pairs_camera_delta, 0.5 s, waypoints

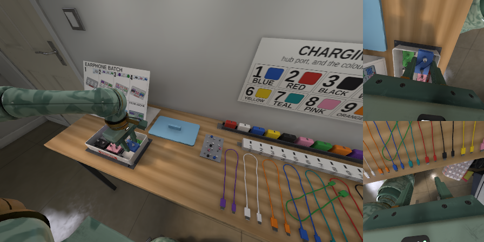R 476 270 189, 1 70 71, 94 24 -24, 56. L -205 95 488, 0 71 70, -41 64 -65, 35. Base. Camera 1256, 0 -71 -70

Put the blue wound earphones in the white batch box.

R: position x=+0 y=+0 z=+0 rotation rx=-0.1 ry=+0.0 rz=+0.0 | L: position x=-29 y=+4 z=+6 rotation rx=+0.2 ry=-3.4 rz=-2.6 grip=-8 | base forward=+0 left=+0 turn_left=+0.0
